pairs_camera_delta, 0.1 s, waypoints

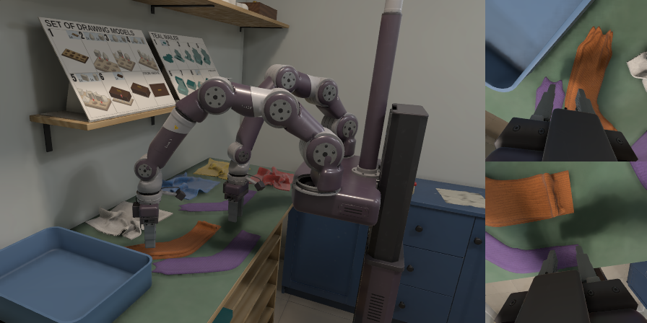R -25 185 1183, -6 95 29, 38 -25 89, 38. L -269 228 1006, -5 95 29, -20 -30 93, 42. Base. Camera 1463, 5 -95 -29

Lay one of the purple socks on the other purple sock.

R: position x=+26 y=+23 z=-7 rotation rx=+0.1 ry=+0.3 rz=-0.9 | L: position x=+28 y=+23 z=-5 rotation rx=-0.9 ry=-1.1 rz=+4.2 | base forward=+1 left=+1 turn_left=+0.0
